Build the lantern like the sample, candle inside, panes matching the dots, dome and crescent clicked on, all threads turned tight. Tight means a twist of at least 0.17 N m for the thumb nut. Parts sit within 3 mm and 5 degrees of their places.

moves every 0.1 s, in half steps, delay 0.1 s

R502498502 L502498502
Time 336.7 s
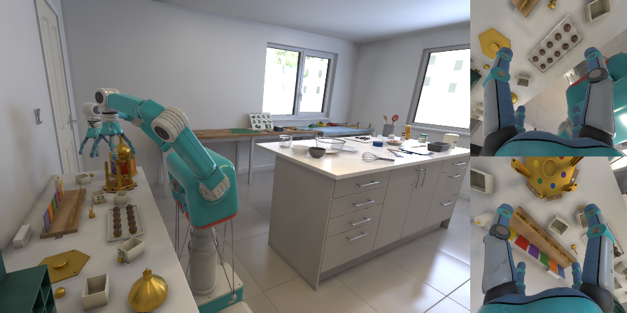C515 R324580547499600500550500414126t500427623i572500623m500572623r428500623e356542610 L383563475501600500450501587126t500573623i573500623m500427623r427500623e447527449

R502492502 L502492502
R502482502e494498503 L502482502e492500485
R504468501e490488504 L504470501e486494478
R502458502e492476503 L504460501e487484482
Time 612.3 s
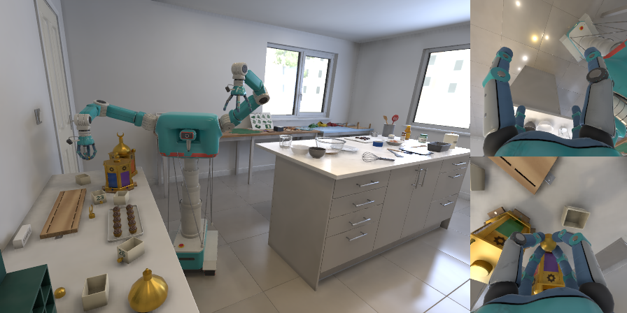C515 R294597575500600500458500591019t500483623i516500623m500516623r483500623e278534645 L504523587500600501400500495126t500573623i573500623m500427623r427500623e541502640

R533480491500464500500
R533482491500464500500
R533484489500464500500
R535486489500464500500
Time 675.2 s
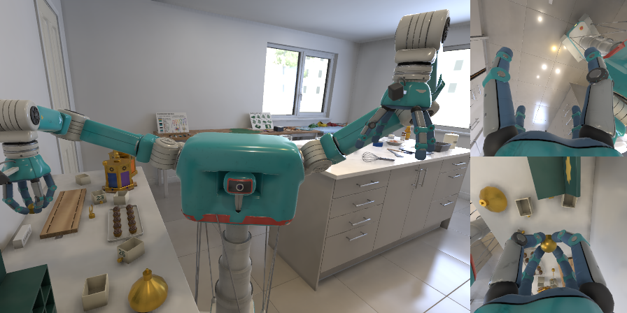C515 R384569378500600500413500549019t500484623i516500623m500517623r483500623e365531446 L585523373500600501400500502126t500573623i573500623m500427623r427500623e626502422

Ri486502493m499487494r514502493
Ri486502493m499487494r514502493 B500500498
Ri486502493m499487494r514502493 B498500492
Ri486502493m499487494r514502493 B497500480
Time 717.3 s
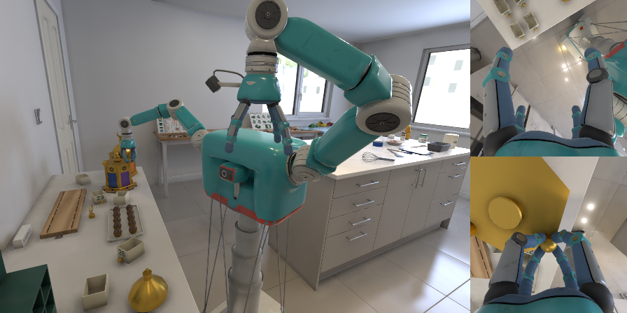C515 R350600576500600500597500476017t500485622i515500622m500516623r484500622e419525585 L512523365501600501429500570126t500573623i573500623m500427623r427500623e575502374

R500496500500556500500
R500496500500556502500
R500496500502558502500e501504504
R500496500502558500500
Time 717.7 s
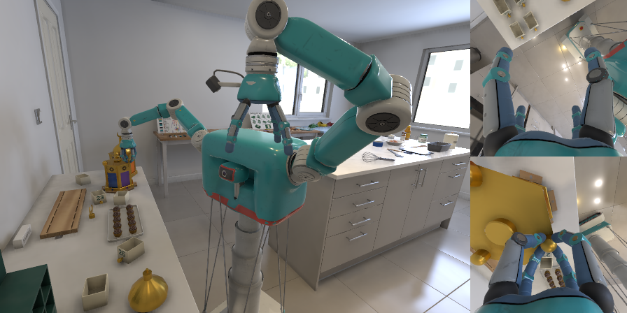C515 R350600576500600500582500442017t500485622i515500622m500516623r484500622e419525585 L512523365501600501429500570126t500573623i573500623m500427623r427500623e575502374

R500496500500554500500
R500496500500542500500
R500498500500498500500
hold
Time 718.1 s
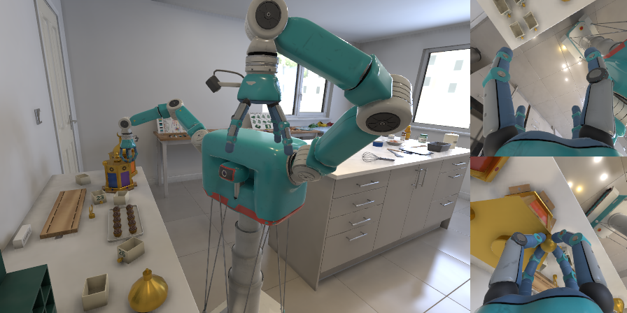C515 R350600576500600500555500416018t500485622i515500622m500516623r484500622e419525585 L512523365501600501429500570126t500573623i573500623m500427623r427500623e576502374

hold
hold
hold
R500498500500510500500
R500498500500520500500
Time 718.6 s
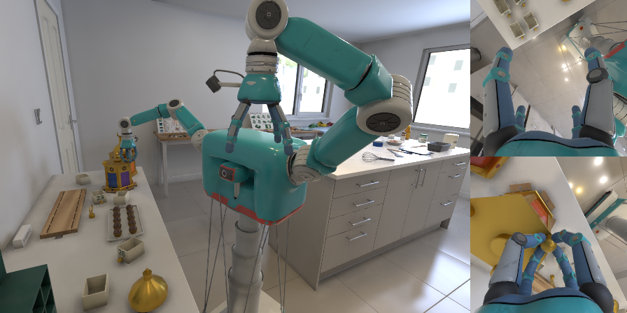C515 R350600576500600500559500419017t500485622i515500622m500516623r484500622e419525585 L512523365501600501429500570126t500573623i573500623m500427623r427500623e576502374

R500498500500524500500
R500498500500522500500
R500498500500514500500
hold
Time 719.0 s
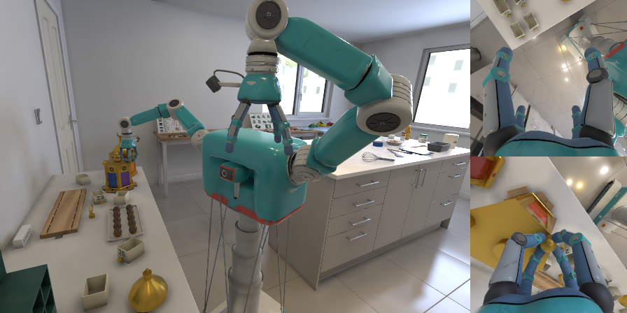C515 R350600576500600500546500411018t500485622i515500622m500516623r484500622e419525585 L512523365501600501429500570126t500573623i573500623m500427623r427500623e576502374

hold
R500496500t500521487i472500481m500470480r528500481
Rt500508496i490500495m500489495r511500495
R500494500t500499500i501500500m500501500r499500500
R500492502t500498500i502500500m500502500r498500500
R500482500t500497500i502500500m500503500r497500500
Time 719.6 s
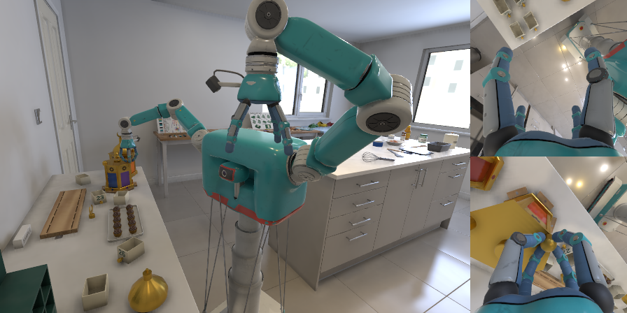C515 R350600576500600500546500411022t500483623i518500623m500518623r482500623e419525585 L512523365501600501429500570126t500573623i573500623m500427623r427500623e576502374

R502470498500500500500t500497499i503500499m500503499r497500499
R504450489500494500500t500488500i512500500m500512499r488500500
R506440477500490500500t500485501i515500501m500515500r485500501
R516458447500486500500t500488501i513500501
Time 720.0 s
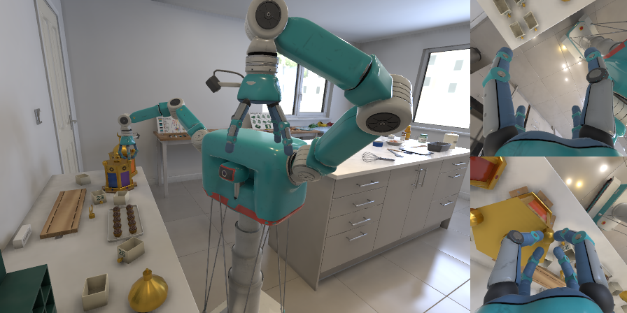C515 R351592574500600500548500412036t500475623i524500622m500524623r476500622e421523585 L512523365501600501429500570126t500573623i573500623m500427623r427500623e576502374

R523486415500482500500
R525508403502478500500
R525520399500476500500t500499500
R525522399498476498500r499500500
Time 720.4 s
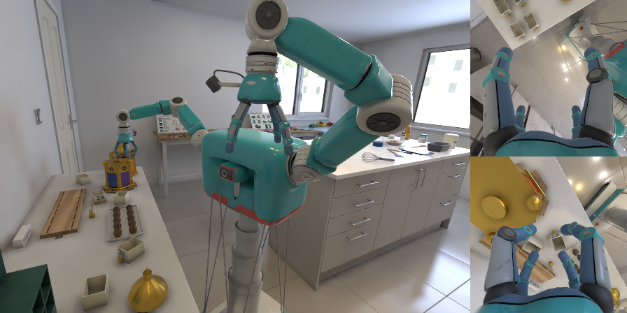C515 R355590556500600501560501420054t500466624i534500623m500534623r466500623e420523585 L512523365501600501429500570126t500573623i573500623m500427623r427500623e576502374

R525516399500476498500
R527512399500474500500
R527510399498474500500
R527508399498476500500
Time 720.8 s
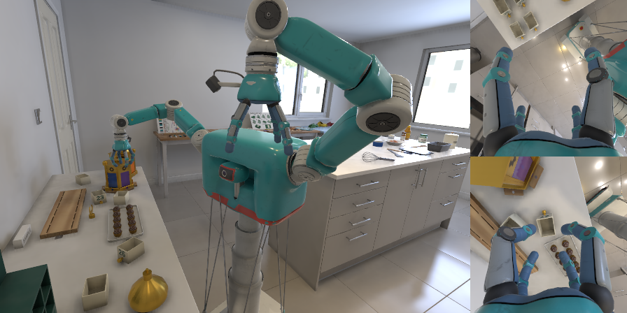C515 R361594533500600501575501433055t500466624i534500623m500534623r466500623e412529581 L512523365501600501429500570126t500573623i573500623m500427623r427500623e576502374

R527508399500476500500
R524510397500474500500
R524510397500474498500e445544448
R527510399500474498500e448540439
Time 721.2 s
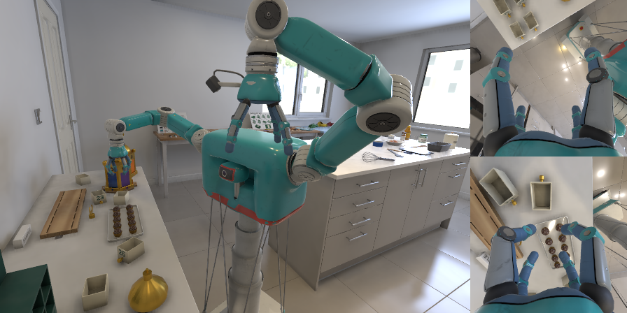C515 R367596510500600501586500449055t500466624i534500623m500534623r466500623e401539572 L512523365501600501429500570126t500573623i573500623m500427623r427500623e576502374

R527506399498474500500
R529508398498476500500
R529508398500476500500
R533510400500474500500
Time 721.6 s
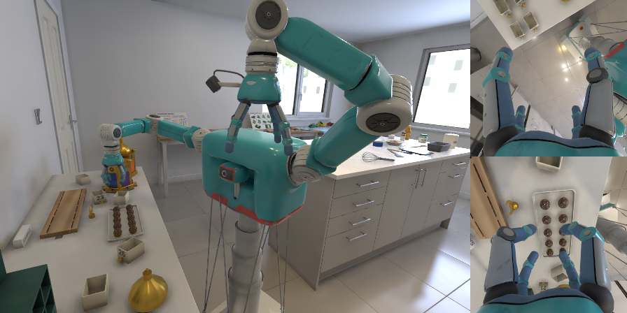C515 R372598491500600500593500464055t500466624i534500623m500534623r466500623e393546560 L512523365501600501429500570126t500573623i573500623m500427623r427500623e576502374

R540510403500474500500
R548508407500474500500
R555508409498476500500
R559508412498476500500
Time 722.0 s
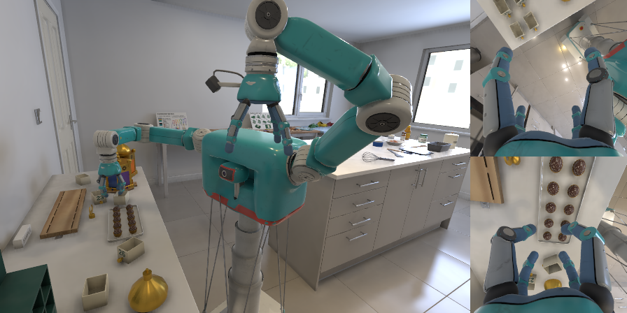C515 R382601466500600501599500486055t500466624i534500623m500534623r466500623e386555536 L512523365501600501429500570126t500573623i573500623m500427623r427500623e576502374

R564508415500474500500
R566508417500474500500
R564508417498474500500
R564508417498474498500
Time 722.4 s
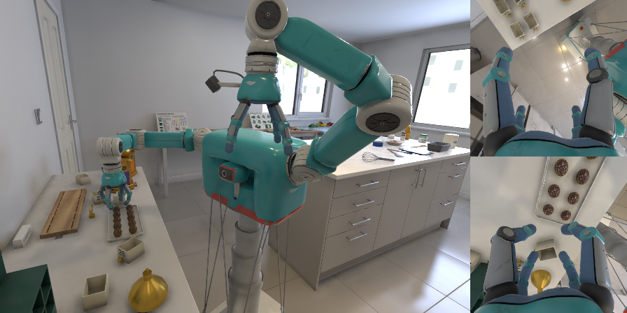C515 R396603447500600501600500506055t500466624i534500623m500534623r466500623e387558516 L512523365501600501429500570126t500573623i573500623m500427623r427500623e575502374

R566508417500476498500
R566508417500476500500
R566508415498474500500
R564508417498474500500
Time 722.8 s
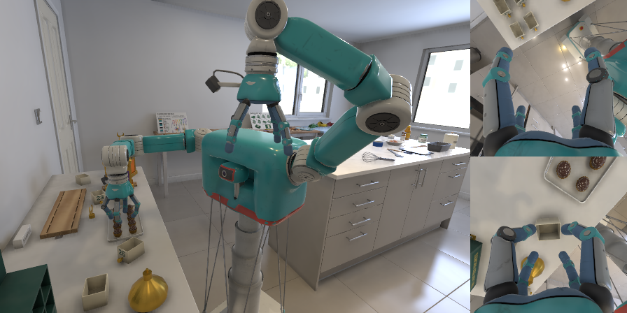C515 R411606428500600501597500525055t500466624i534500623m500534623r466500623e393560495 L512523365501600501429500570126t500573623i573500623m500427623r427500623e575502374

R564506417500474500500
R566506417500476500500
R566508417498476500500
R564508417498476500500
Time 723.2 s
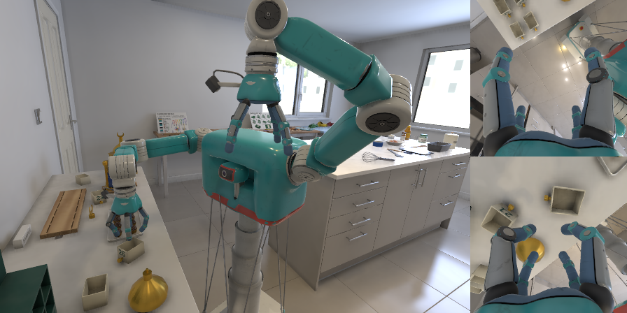C515 R425608410500600501590499543055t500466624i534500623m500534623r466500623e406560476 L512523365501600501429500570126t500573623i573500623m500427623r427500623e575502374

R562508419498478500500
R558510428498482500500
R547514440498486500500
R530514461500490500500
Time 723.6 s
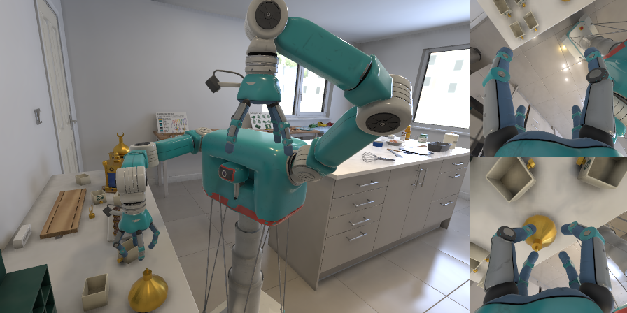C515 R438611393500600501582500557055t500466624i534500623m500534623r466500623e423560462 L512523365501600501429500570126t500573623i573500623m500427623r427500623e575502374

R515512481
R507506493498498500500
R504502497
hold
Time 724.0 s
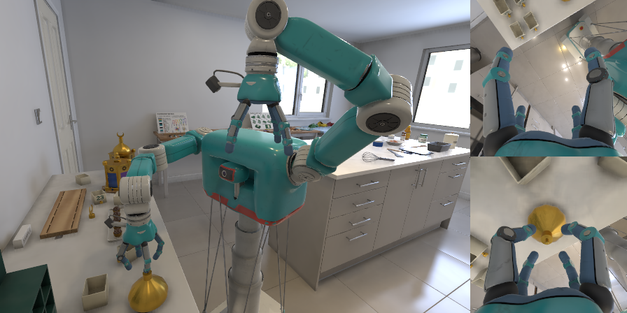C515 R441613388500600500580500560055t500466624i534500623m500534623r466500623e427560459 L512523365501600501429500570126t500573623i573500623m500427623r427500623e575502374

hold
hold
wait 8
R510500498t500506500i495500500m500495500r505500500
R517508495
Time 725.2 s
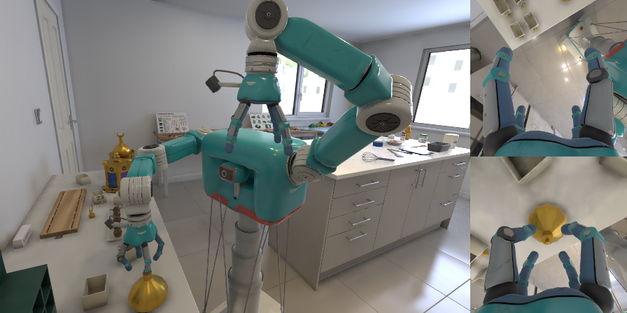C515 R442613388500600500580500560055t500466624i534500623m500534623r466500623e428561459 L512523365501600501429500570126t500573623i573500623m500427623r427500623e575502374

R517524495t500506500i495500500m500495500r505500500
R510538498t500506500i495500500m500495500r505500500
R504536499t500506500i495500500m500495500r505500500
R502526500t500506500i495500500m500495500r505500500
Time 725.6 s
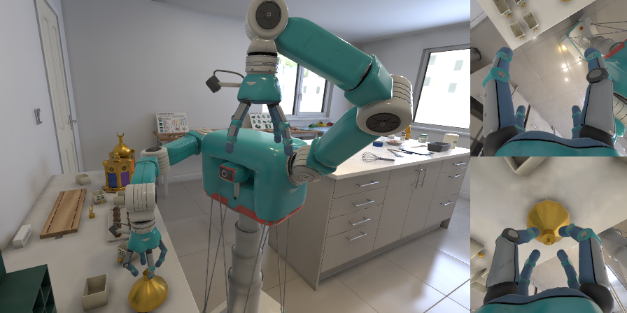C515 R444620387500600500580500560041t500474624i528500623m500528623r472500623e430564458 L512523365501600501429500570126t500573623i573500623m500427623r427500623e575502374

Rt500506500i495500500m500495500r505500500
R502502502t500506500i495500500m500495500r505500500
R500498502t500506500i495500500m500495500r505500500
Rt500506500i495500500m500495500r505500500
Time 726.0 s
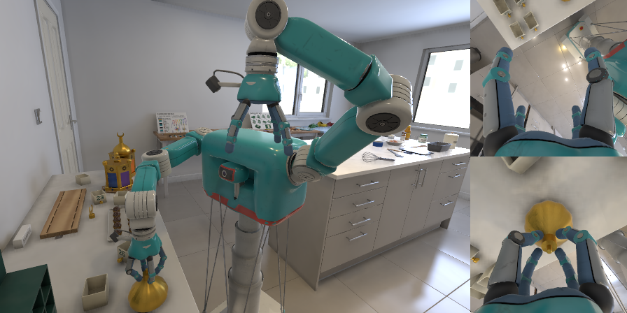C515 R445623387500600500580500560028t500481624i522500623m500523623r477500623e431565458 L512523365501600501429500570126t500573623i573500623m500427623r427500623e575502374

Rt500502500i495500500m500495500r505500500
Rt500500499i494500500m500495500r505500500
Ri494500500m500499500r505500500
Ri499500500r505500500
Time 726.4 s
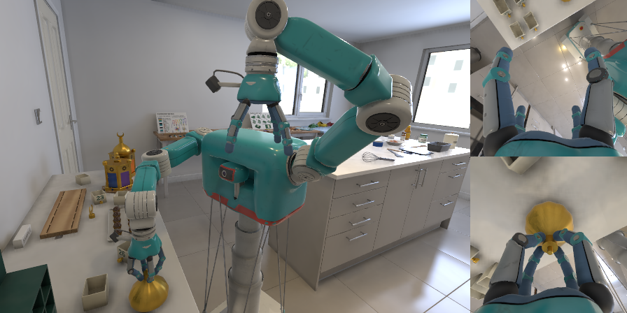C515 R445623387500600500580500560022t500483624i518500624m500519624r483500623e431565458 L512523365501600501429500570126t500573623i573500623m500427623r427500623e575502374

Rt500507497i489500495m500489495r510500495
Rt500521488i470500479m500469480r529500480
Rt500526483i463500470m500463472r535500471
R500494502
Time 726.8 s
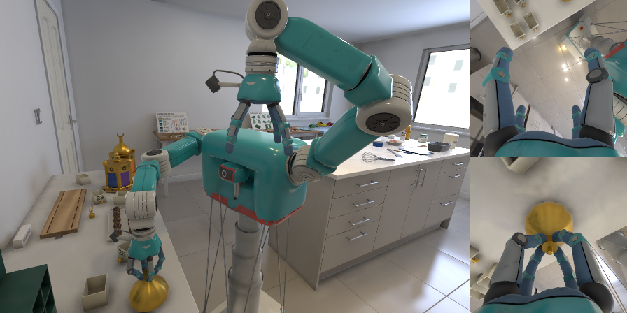C515 R444623387500600500580500560018t500486622i516500623m500517623r485500623e431565458 L512523365501600501429500570126t500573623i573500623m500427623r427500623e575502374

R499484504r533500474
R495470509
R484454525
R472444543t500524482i462500469m500462470r534500472
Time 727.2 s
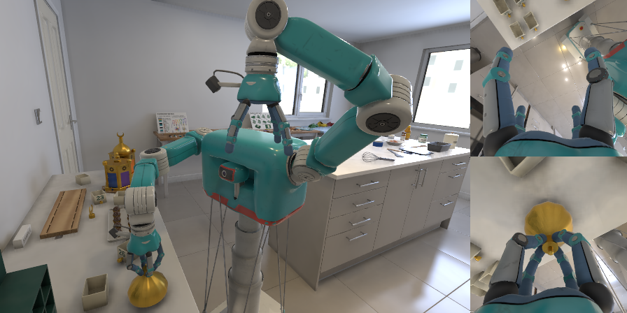C515 R443617389500600500580500560017t500487622i516500623m500517623r486500622e426563460 L512523365501600501429500570126t500573623i573500623m500427623r427500623e575502374

R457444561t500527479i459500463m500459464r537500467
R447450575500500498500t500530476i457500458m500457459r540500462
R440458584t500531474i456500455m500456456r541500459
R439466586
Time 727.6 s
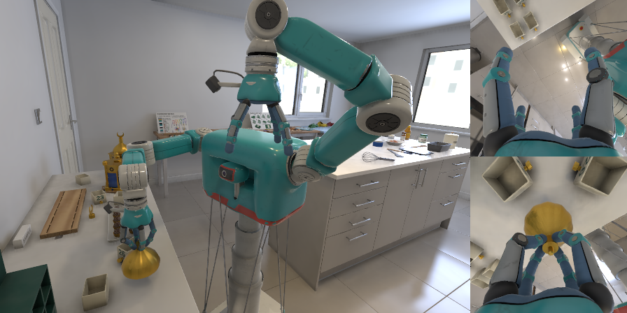C515 R431607405500600500580500560016t500487621i516500623m500517623r486500622e408559474 L512523365501600501429500570126t500573623i573500623m500427623r427500623e575502374

R439472586
R439474588
R439476588
R439478588
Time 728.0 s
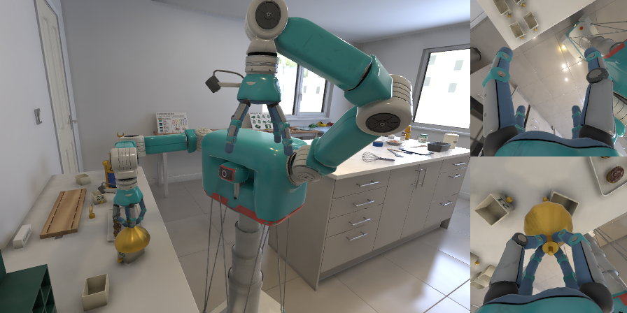C515 R417602424501600500580500560016t500487621i516500623m500517623r486500622e394557493 L512523365501600501429500570126t500573623i573500623m500427623r427500623e575502374

R439476588
R439476588
R439476588
R439476588t500530475i456501455r540501460
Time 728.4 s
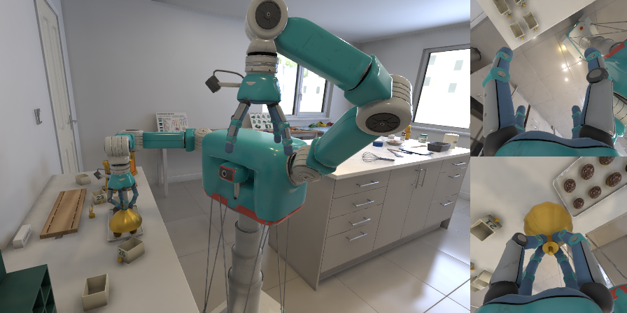C515 R403598444501600500580500560016t500487621i516500623m500517623r486500622e387554514 L512523365501600501429500570126t500573623i573500623m500427623r427500623e575502374

R437476589
R437478589
R439476588
R441476588
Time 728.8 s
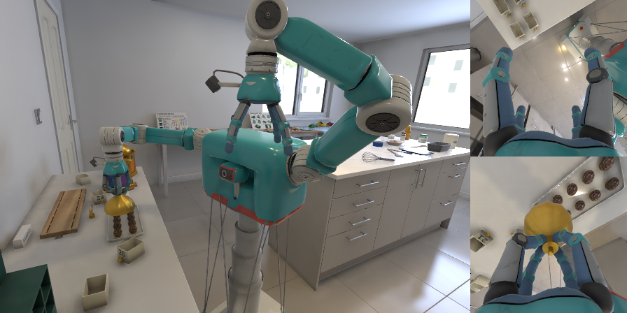C515 R389593463501600500580500560016t500487621i516500623m500517623r486500622e386550535 L512523365501600501429500570126t500573623i573500623m500427623r427500623e575502374

R443476590
R443476592
R448476595i456501455r540501461
R452476596
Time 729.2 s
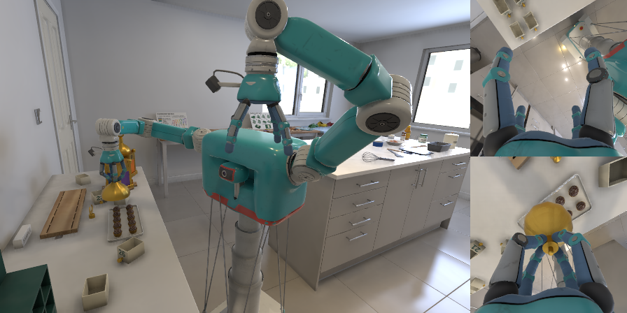C515 R376589483501600500580500560016t500487621i516500623m500517623r486500622e390545554 L512523365501600501429500570126t500573623i573500623m500427623r427500623e575502374

R455476598
R457476598
R457476598
R457476598i456501455m501456455r540501461
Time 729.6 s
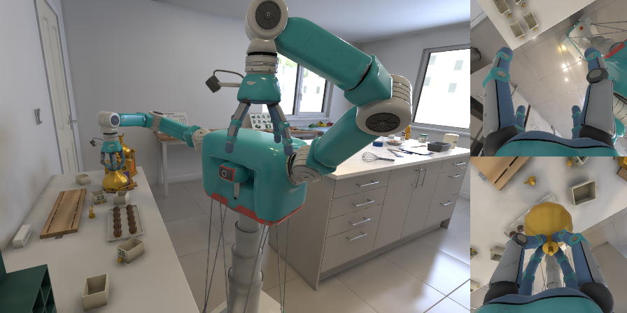C515 R367585502501600500580500560016t500487621i516500623m500517623r486500622e397540566 L512523365501600501429500570126t500573623i573500623m500427623r427500623e575502374

R457474600i456501454m501456455r540501461
R457474600i456501455m501456455r540501462
R457476598i456501455m501456455r540501462
R459478598i456501455m501456455r540502462
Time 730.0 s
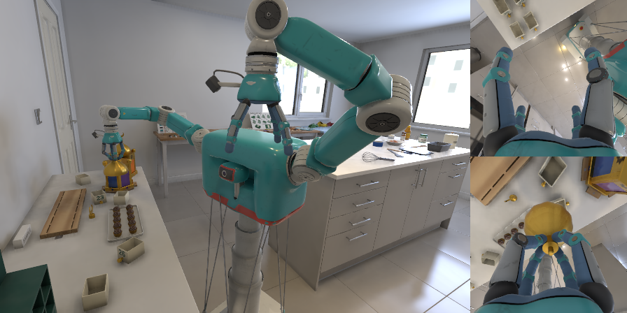C515 R357580524501600500580500560016t500487621i516500623m500517623r486500622e405534576 L512523365501600501429500570126t500573623i573500623m500427623r427500623e575502374

R457480600i456501455m501456455r540502462
R457480600i456501455m501456455r540502462
R457484598i456501455m501456455r540502462
R457486598i456501455m501456455r540502462
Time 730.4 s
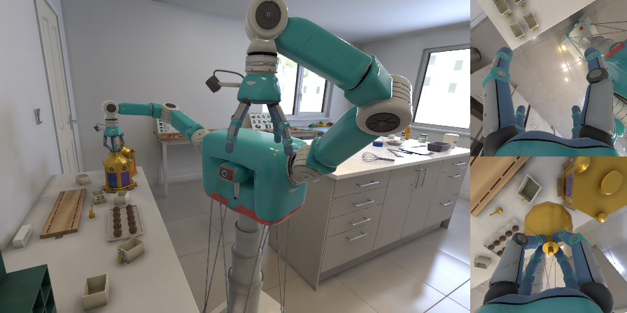C515 R346576548501600499580500559016t500487621i516500623m500517623r486500622e410530580 L512523365501600501429500570126t500573623i573500623m500427623r427500623e575502374

R457490600i456502455m501456455r540502462
R457492598i456502455m501456455r540502462
R461494589i456502454m501456454r540502462
R467496574i456502454m501456454r540502462
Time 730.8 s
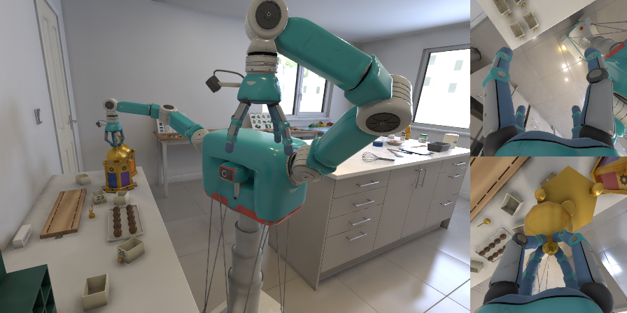C515 R336575569501600500580500560016t500487621i516500623m500517623r486500622e407534578 L512523365501600501429500570126t500573623i573500623m500427623r427500623e576502374

R478498552i456502454m501456454r540502462
R487502530i456502454m501456454r540502462
Ri456502454m501456454r540502462
R499498504i456502454m501456454r540502463
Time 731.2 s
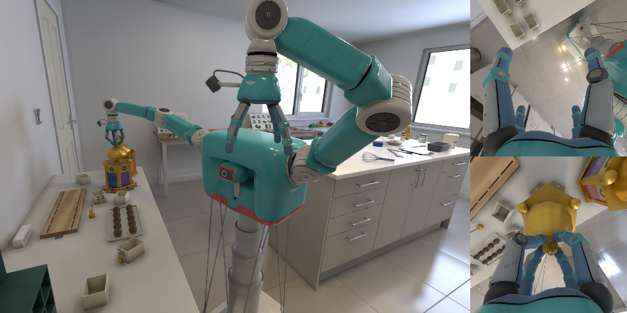C515 R333576577501600500580500560016t500487621i516500623m500517623r486500622e403537575 L512523365501600501429500570126t500573623i573500623m500427623r427500623e576502374

R500496502i456502454m501456454r540502463
Ri456502454m501456454r539502463
Ri456502454m501456454r539502463
Ri456502454m501456454r539502463
R501498504i456502454m501456454r539502463
Ri456502453m501456453r539502463
Ri456502453m501456453r539502463
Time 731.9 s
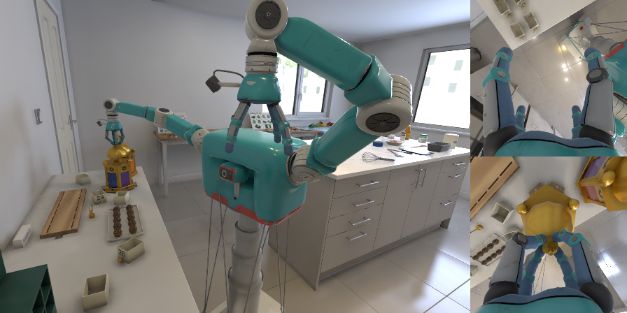C515 R332576577500600500580500560016t500487621i516500623m500517623r486500622e403537574 L512523365501600501429500570126t500573623i573500623m500427623r427500623e575502374

Ri456502453m501456453r539502463
Ri456502453m501456453r539502463
Ri456502453m501456453r539502463
Ri456502453m501456453r539502463
Ri456502453m501456453r539502464
Ri456502453m501456453r539502464
Ri456502453m501456453r539502464
Ri456502453m501456452r539502464
Rt501530475i456502453m501456452r539503464
R502500500t501530475i456502453m501456452r539503464
R502504498502498502500t501530475i456502453m501456453r539503464
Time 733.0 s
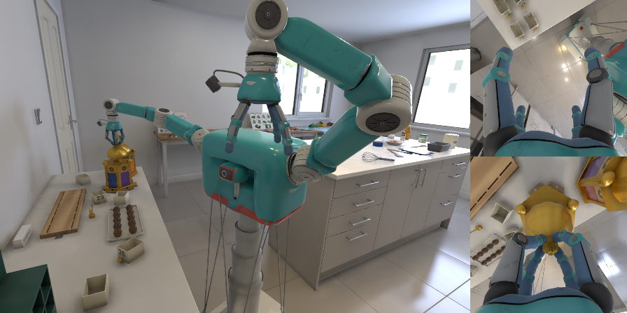C515 R332576577500600500580500560016t500487621i516500623m500517622r486500622e403537575 L512523365501600501429500570126t500573623i573500623m500427623r427500623e575502374

R500506498504496501500t501530475i456502453m501456453r539503464
R500506498504496499500i456502453m501456453r539503465
R500506498t501530475i456502452m501456452r539503464
R502508498502498502500t501530475i456502452m501456452r539503464
